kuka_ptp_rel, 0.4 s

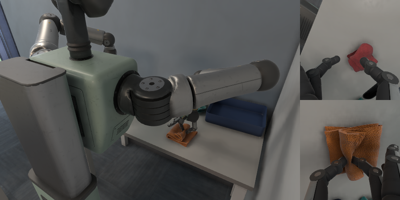R joints 98 45 -119 113 -58 0 67, 466 -192 44, 0 15 -99, 3 99 15, 4, tips 0 -14 145, 23 84 143, 0 7 147, -23 78 145. L joints 119 50 -128 114 -69 11 0, 481 294 145, 0 0 -100, 87 50 0, 42, tips 0 31 145, 23 -102 129, 0 -29 147, -23 -102 129. Torso joints 681. Base. Camera -317 -473 726, 72 46 -52, 53 -85 -1

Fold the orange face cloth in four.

R: PTP_REL {A1 -0.54, A2 2.62, A3 -0.49, A4 -0.49, A5 1.18, A6 0.50, A7 -3.16}
R: GRIP(30.3)
R: SET_thumb({thumb_x 0.0, thumb_y -28.0, thumb_z 6.7})
R: SET_index({index_x 0.0, index_y 11.1, index_z -8.8})
R: SET_middle({middle_x 0.0, middle_y 43.3, middle_z 13.7})
R: SET_ring({ring_x 0.0, ring_y 21.3, ring_z -12.9})
L: GRIP(42.3)
